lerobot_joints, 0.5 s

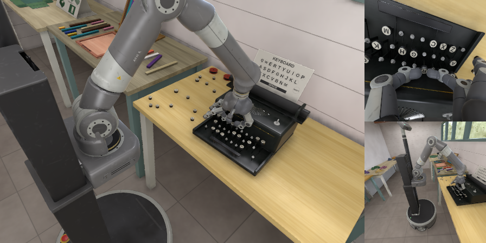R joints 16 28 -7 108 4 47 -153, 572 -168 81, 12 9 -99, -29 96 5, 10, tips 0 -20 157, 30 115 164, 0 13 159, -30 115 164. Torso joints 683. Base. Camera -136 -575 784, 52 53 -67, 74 -67 5
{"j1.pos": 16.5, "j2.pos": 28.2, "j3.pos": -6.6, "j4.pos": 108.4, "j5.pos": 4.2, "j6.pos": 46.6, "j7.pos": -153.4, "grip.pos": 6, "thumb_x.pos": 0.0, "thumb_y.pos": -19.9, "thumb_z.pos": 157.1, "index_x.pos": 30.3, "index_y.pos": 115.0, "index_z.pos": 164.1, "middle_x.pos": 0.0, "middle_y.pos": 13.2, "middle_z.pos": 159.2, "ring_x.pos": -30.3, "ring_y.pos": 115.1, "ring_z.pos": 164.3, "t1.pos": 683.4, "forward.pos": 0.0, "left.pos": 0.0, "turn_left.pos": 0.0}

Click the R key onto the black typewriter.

{"j1.pos": 16.5, "j2.pos": 27.9, "j3.pos": -6.6, "j4.pos": 108.4, "j5.pos": 3.7, "j6.pos": 47.4, "j7.pos": -153.4, "grip.pos": 0, "thumb_x.pos": 0.0, "thumb_y.pos": -18.2, "thumb_z.pos": 156.8, "index_x.pos": 30.3, "index_y.pos": 115.1, "index_z.pos": 164.0, "middle_x.pos": 0.0, "middle_y.pos": 11.1, "middle_z.pos": 159.1, "ring_x.pos": -30.3, "ring_y.pos": 115.9, "ring_z.pos": 163.9, "t1.pos": 683.1, "forward.pos": 0.0, "left.pos": 0.0, "turn_left.pos": 0.0}
